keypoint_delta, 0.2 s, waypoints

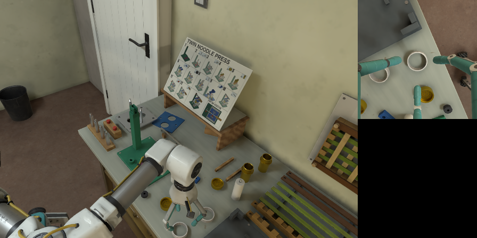R 41 832 461, 0 100 0, -96 0 29, 70, tips 0 -41 199, 36 20 199, -36 21 200. Base. Camera 929, 3 64 77, 100 -4 0

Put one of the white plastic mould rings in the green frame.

R499501499505499499497499502t500500500i500500500m500500499 B500500500
